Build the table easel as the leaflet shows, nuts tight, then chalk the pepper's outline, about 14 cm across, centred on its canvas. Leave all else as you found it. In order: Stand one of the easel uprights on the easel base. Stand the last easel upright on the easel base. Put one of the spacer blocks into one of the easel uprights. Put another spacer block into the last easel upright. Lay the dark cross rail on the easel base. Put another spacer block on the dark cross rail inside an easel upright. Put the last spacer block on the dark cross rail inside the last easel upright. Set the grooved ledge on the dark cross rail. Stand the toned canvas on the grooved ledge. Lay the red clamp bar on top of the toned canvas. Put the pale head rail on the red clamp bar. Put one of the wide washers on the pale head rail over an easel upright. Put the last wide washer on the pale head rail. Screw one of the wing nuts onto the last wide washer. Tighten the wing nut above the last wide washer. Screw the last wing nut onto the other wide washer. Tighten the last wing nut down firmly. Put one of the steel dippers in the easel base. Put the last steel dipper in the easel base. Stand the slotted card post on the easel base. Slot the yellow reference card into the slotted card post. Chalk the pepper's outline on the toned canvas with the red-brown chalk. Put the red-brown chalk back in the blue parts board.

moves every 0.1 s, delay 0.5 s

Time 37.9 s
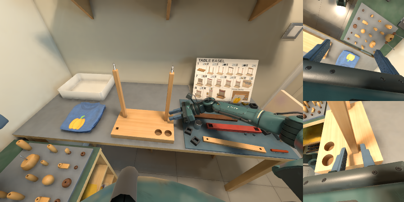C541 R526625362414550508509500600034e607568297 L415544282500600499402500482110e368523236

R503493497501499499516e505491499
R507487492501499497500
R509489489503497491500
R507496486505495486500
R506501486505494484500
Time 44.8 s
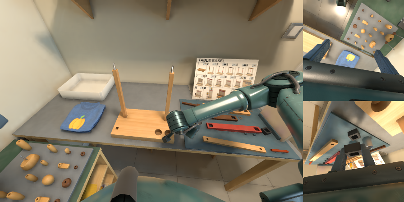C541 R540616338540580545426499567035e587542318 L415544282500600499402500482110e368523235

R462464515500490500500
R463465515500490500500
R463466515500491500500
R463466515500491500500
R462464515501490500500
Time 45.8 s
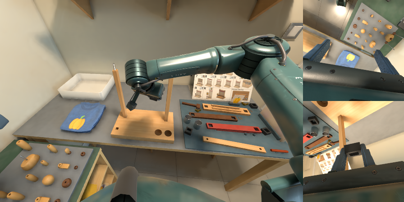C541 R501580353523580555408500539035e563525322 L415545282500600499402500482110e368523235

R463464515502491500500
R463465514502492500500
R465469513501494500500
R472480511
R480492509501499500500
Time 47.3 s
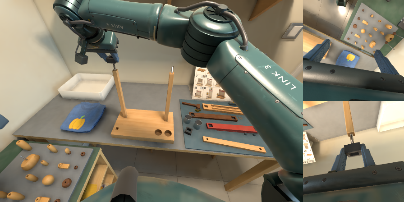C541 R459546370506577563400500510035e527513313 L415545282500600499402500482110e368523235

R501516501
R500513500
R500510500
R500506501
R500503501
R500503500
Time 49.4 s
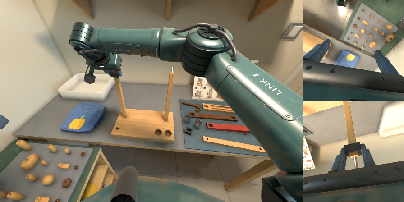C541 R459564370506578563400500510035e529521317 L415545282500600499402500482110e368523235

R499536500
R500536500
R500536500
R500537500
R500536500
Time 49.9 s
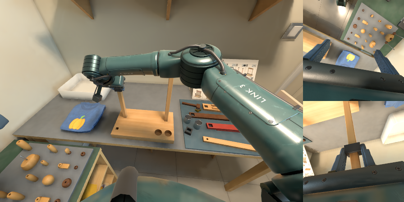C541 R459584369506578563400500509035e528530318 L415545282500600499402500482110e368523235

R500536500
R500536500
R500536500
R500536500
R500534499
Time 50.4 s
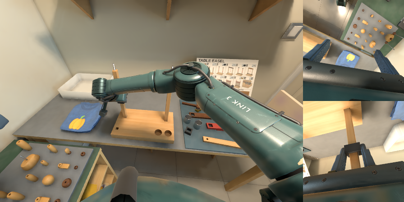C541 R458605369506578562400500509035e526543318 L415545282500600499402500482110e368523235

R500529500
R500520500
R500511500
R500505500
R500501500
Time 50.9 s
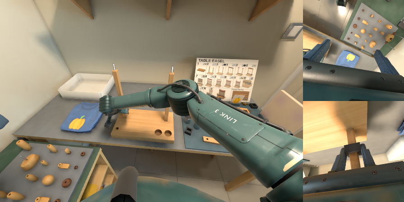C541 R458625369505578562400500509035e522555314 L415545282500600499402500482110e368523235

R500500500499500500500
hold
hold
R500500500500500500512
hold
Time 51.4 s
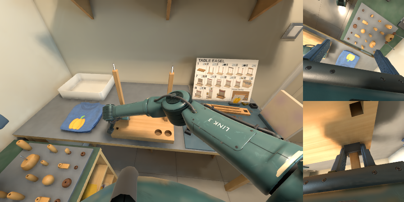C541 R458633369505578562400499509035e520559313 L415545282500600499402500482110e368523235

hold
hold
hold
hold
hold
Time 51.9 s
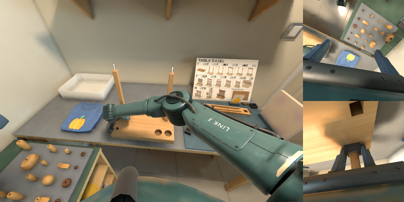C541 R458633369505578562400500509038e520558313 L415545282500600499402500482110e368523235

R500497497
R500493494
R499487490
R499483487
R499485489
R499490492e504496503
R500495496
hold
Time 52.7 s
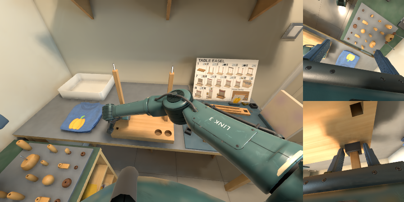C541 R458631368505578562400499509047e521557313 L415545282500600499402500482110e368523235

hold
hold
R504495495500500500509
R511490490
R527491489500501500500
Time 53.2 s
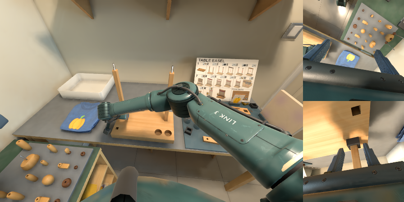C541 R458625363505578562400499509047e524553316 L415544282500600499402500482110e368523236

R543496490499503500500
R552499491498506501500
R554500491498508501500
R554500491498510501500
R554500490497511501500
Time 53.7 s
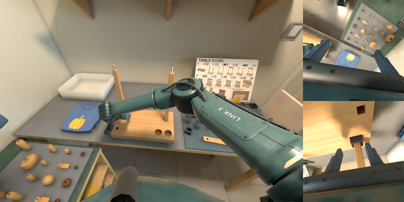C541 R461622360505578562400499509056e527551317 L415544282500600499402500482110e368523236

R555500490497511500500
R555500490498511500500
R555500490498512500500
R554500490498512500500
R554500490498512500500
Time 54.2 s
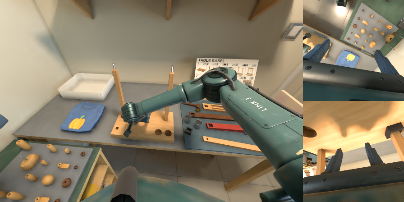C541 R489621355511581558402498522056e549546324 L415544282500600499402500482110e368523236

R553500490498511500500
R554499490499511500500
R554499490499511500500
R554500490499511500500
R554500490499511499500
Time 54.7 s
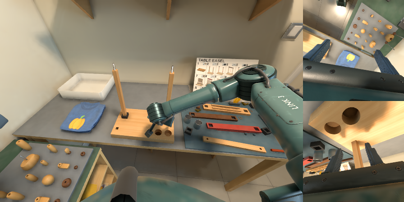C541 R519621350522583551409498542056e573543322 L415544282500600499402500482110e368523236

R554499490499511499500
R553499490500511499500
R553499491500511499500
R554500491500512499500
R553499492500511499500
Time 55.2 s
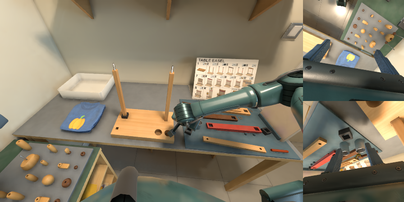C541 R548621344531584544420498560056e596541313 L415544282500600499402500482110e368523236

R553499493500511498500e525497467
R554499494500511498500e522497466
R555499496501511498500
R555499497501511498500
R554499499501511498500
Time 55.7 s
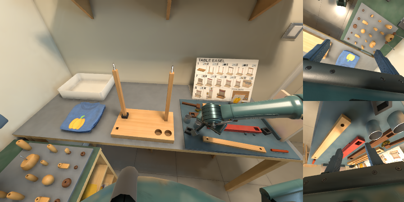C541 R577621340540584536434500575056e615540296 L415544282500600499402500482110e368523236

R554498502501511498500
R554498504501511498500
R554498507501511498500
R553499509502510497500
R553499510502509497500
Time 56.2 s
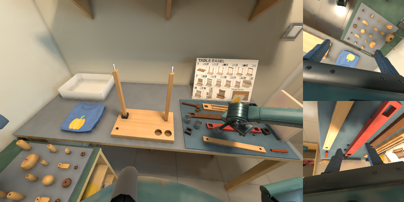C541 R609620338550582527452501588056e628541275 L415545282500600499402500482110e368523235

R551500510501507498500
R546504511501504499500
R540508510501502499500
R527512506
R512513503
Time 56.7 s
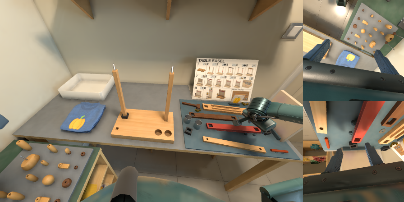C541 R635620341557580519469500595056e630541269 L415545282500600499402500482110e368523235

R503509501500500500500
hold
hold
hold
R502506501
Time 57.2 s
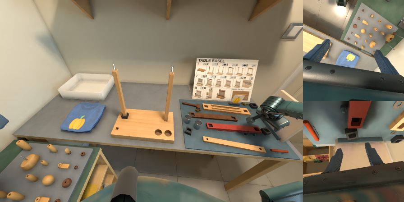C541 R656624346560579516474500597056e629542272 L415545282500600499402500482110e368523235

R504513501
R506521502
R508525502
R507522502
R505516501
R504512501
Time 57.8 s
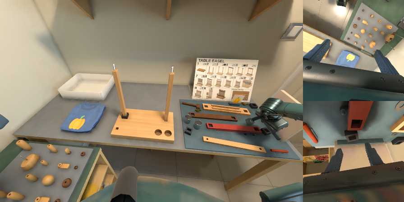C541 R656626346560579516475500597056e629542274 L415545282500600499402500482110e368523236

R503510501
R502505500
hold
hold
R500500500500500500460
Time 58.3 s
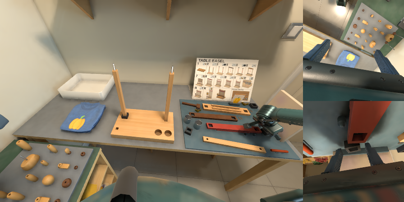C541 R660637347559579516475500597056e626545280 L415545282500600499402500482110e368523235

R500500501500500500460
R500500500500500500460
R499500500500500500460
R500500500500500500464
hold
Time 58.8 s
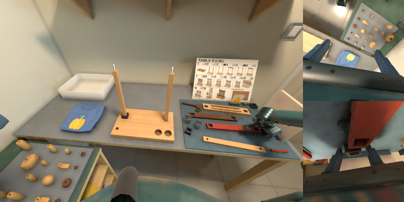C541 R661640347559579516474500597056e625547282 L415545282500600499402500482110e368523235

R500500500
hold
hold
hold
R500492500
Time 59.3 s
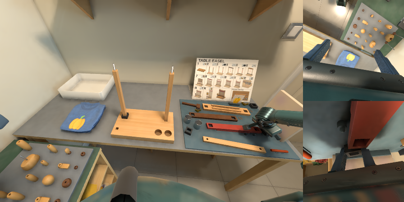C541 R661640347559579516474500597035e625547282 L415545282500600499402500482110e368523235

R498483500
R488474501
R477468503
R466467504
R459469505
R456471505
R455471505
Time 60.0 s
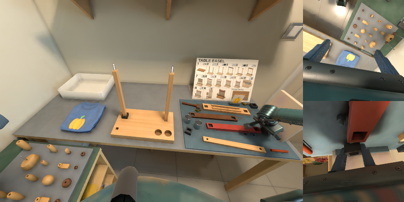C541 R660635347559579516474500597035e626545280 L415545282500600499402500482110e368523235

R455470505499498500500
R454470505499495501500
R454471505498491502500
R455472506498487503500
R454471507498485503500
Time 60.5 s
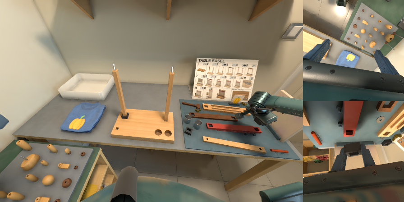C541 R637616350560579516474499597035e628541276 L415545282500600499402500482110e368523235

R454471507498484503500
R454471507498484503500e494489510
R454471506499484503500
R453470506499483502500
R454471506499483501500
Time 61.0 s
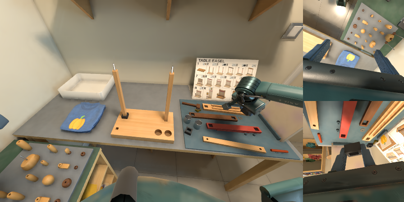C541 R612600352553581525457501590035e626539279 L415545282500600499402500482110e368523235

R454471507500484501500
R453470507501484501500
R453470507501484501500
R453470506501483501500
R454470506501483500500e482482518
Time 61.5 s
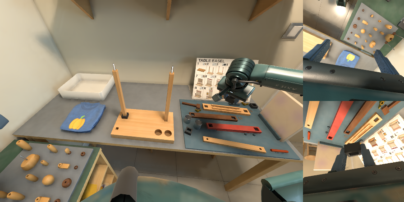C541 R587584356540583537431501573035e623533286 L415545282500600499402500482110e368523236

R454470506502483500500
R453470506502484499500
R453470506502484499500
R454470506503484499500
R454469506504484499500
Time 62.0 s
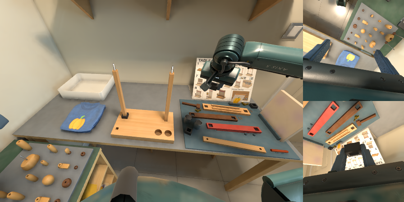C541 R564569358528583548414499551035e616528294 L415545282500600499402500482110e368523235

R455470506504486499500
R457473505503490499500
R464483504502494500500e473486511
R474494503e479491508
R487505502500499500500e490498505
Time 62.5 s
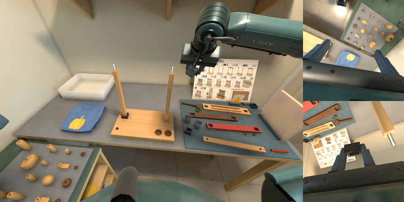C541 R539553361513580558403500523035e604519304 L415545282500600499402500482110e368523235

R496511501
R500509500
hold
hold
hold
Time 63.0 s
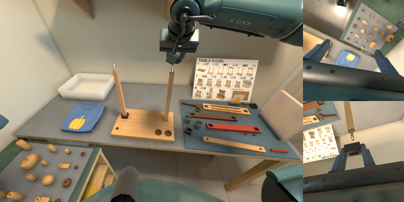C541 R520544363507578562400501510035e589512311 L415545282500600499402500482110e368523235

R501508500
R501516500
R501519500
R501517500
R500511500
R500505500
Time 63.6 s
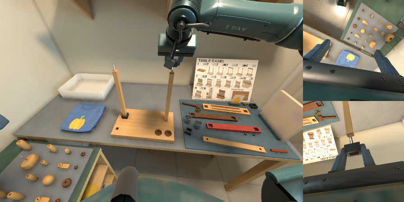C541 R520547363506578562400500510035e590513311 L415545282500600499402500482110e368523235

R500503500
R500504500
R500505500
R500504500
R500502500
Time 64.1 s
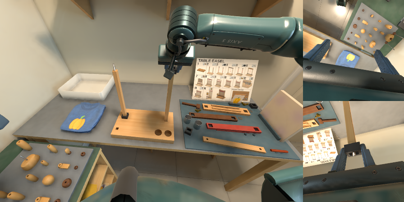C541 R521555363506578562400500510035e591516312 L415545282500600499402500482110e368523235

hold
hold
R500509499
R501519499
R501529499
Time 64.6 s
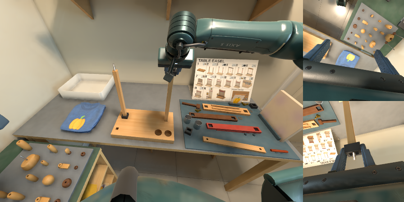C541 R521557363506578562400500509035e591517312 L415545282500600499402500482110e368523235

R501534498
R501536499
R500536500
R500536500
R499536500
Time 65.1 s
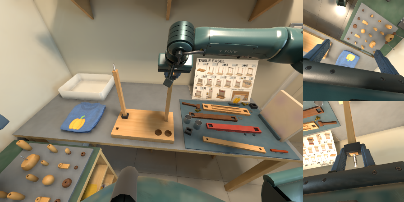C541 R521562363506578562400500509035e591519313 L415545282500600499402500482110e368523235

R499536500
R500537501
R500537501e497514503
R500537500
R499536499
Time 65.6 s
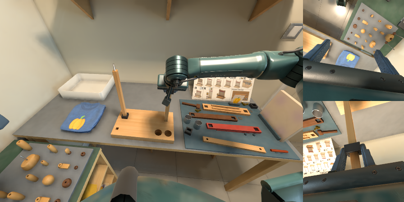C541 R521582363506578562400500509035e591528315 L415545282500600499402500482110e368523235

R500536500
R500536500
R500536500
R500536500
R500535500
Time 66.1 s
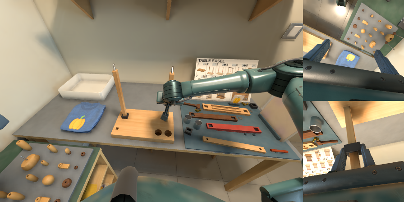C541 R521602363506579562400500509035e589536317 L415545282500600499402500482110e368523235

R500533500
R500529500
R500520500
R500511500
R500505500
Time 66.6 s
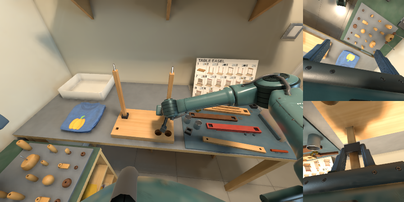C541 R520622363505579562400500509035e586547318 L415545282500600499402500482110e368523235

hold
hold
R500501499500500500512
hold
hold
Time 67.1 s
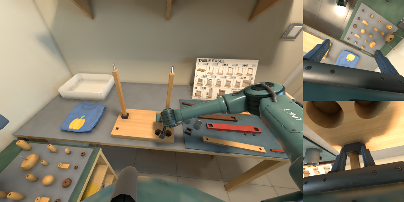C541 R520633363505579562400500509035e583554318 L415545282500600499402500482110e368523235

R500499500
R500496498
R500492495
R499487491
R498484487
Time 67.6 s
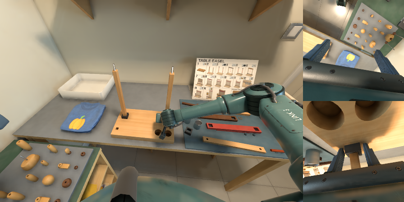C541 R520633362505579562400500509047e583554318 L415545282500600499402500482110e368523235

R499486488
R500489492
hold
R499499499
R499500500
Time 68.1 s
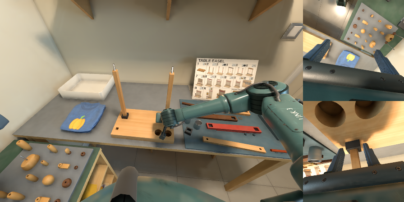C541 R520629359505579562400499509047e584553317 L415545282500600499402500482110e368523235

hold
R501499500500500500509
R503493496
R507486492500502500500
R517481490498506502500
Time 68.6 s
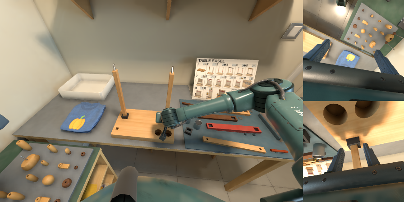C541 R520625356505579562400500509047e586551317 L415545282500600499402500482110e368523235

R528479491496511505500
R531482495496515506500
R530486498495516506500
R529490501495516506500
R529492504495516506500e520491487
R529493505495517506500
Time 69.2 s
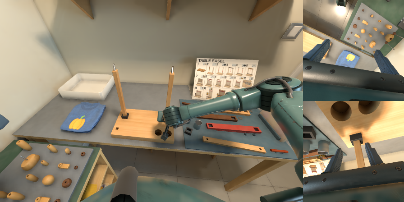C541 R525619353507580560401498515056e593547314 L415545282500600499402500482110e368523235

R530494506495517506500
R529495507495516506500
R529497507495516506500
R528497507495516506500
R528497508495516506500
